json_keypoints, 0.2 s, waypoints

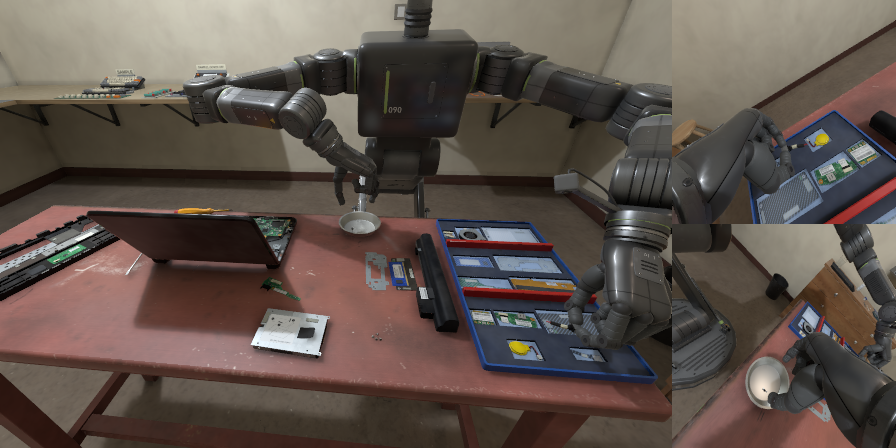R 367 -130 77, 0 2 -100, -17 99 2, 35, tips 15 12 125, 15 81 125, 6 43 74, -10 40 66, -22 39 60. L 679 186 42, 4 -26 -96, -99 12 -8, 0, tips 18 -34 106, 19 -55 108, 7 -44 67, -10 -41 60, -21 -40 54. Base. Camera 976 -108 399, -84 -10 -54, -11 99 -2
{"right": {"points": [366.6, -132.4, 197.4, 371.7, -157.5, 77.0, 362.2, -103.2, 77.9], "thumb": [14.6, 12.0, 124.6], "index": [14.7, 81.1, 125.4], "middle": [6.3, 43.3, 73.9], "ring": [-10.1, 40.1, 65.7], "little": [-21.7, 38.9, 59.5]}, "left": {"points": [674.0, 217.3, 157.8, 669.1, 187.0, 41.4, 689.2, 184.5, 42.9], "thumb": [17.8, -34.4, 106.2], "index": [18.7, -55.4, 107.7], "middle": [6.7, -44.1, 67.4], "ring": [-10.3, -41.4, 59.5], "little": [-21.5, -40.3, 54.2]}, "base": [0.0, 0.0, 0.000]}

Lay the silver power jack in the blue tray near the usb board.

{"right": {"points": [366.5, -132.1, 197.5, 371.6, -157.1, 77.0, 362.2, -102.8, 78.0], "thumb": [14.6, 11.5, 124.6], "index": [14.8, 81.2, 125.5], "middle": [6.3, 43.9, 73.4], "ring": [-10.2, 40.2, 65.7], "little": [-21.4, 38.9, 59.5]}, "left": {"points": [679.6, 252.5, 143.7, 676.8, 222.3, 27.2, 696.9, 220.3, 29.0], "thumb": [17.9, -35.9, 105.6], "index": [19.0, -53.4, 106.5], "middle": [6.6, -43.7, 67.0], "ring": [-10.5, -41.8, 59.1], "little": [-21.0, -40.2, 54.3]}}
